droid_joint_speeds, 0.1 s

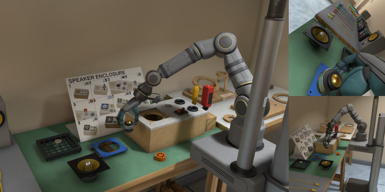R joints 8 36 57 107 -19 23 -24, 377 354 147, 0 -2 -100, 24 97 -2, 44, tips 13 11 105, 20 68 105, 5 68 105. Torso joints 577. Base. Camera -555 937 729, 76 -53 -38, -56 -83 5

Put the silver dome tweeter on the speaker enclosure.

[0.60, 0.60, 0.52, -0.59, 0.01, 1.18, -1.30, 0.63, 0.000, 0.000, 0.000, 0.000, 0.000, 0.000, 0.000, 0.000, 0.000, 0.000, 0.000, 0.000, 0.00]
